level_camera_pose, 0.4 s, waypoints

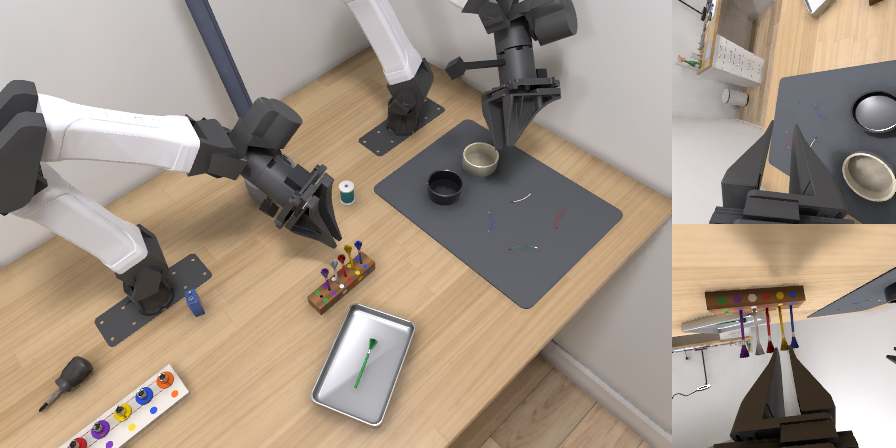R -58 671 474, 76 48 -45, 50 1 86, 14. L 223 607 606, 8 61 -79, -41 75 53, 26. Camera 761, -6 80 60, 100 8 0
R485668369576548455550501586014 L556652402508561421459575553026

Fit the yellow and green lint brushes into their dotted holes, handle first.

R485662369575548455550502586014 L553652389497568427501573568026
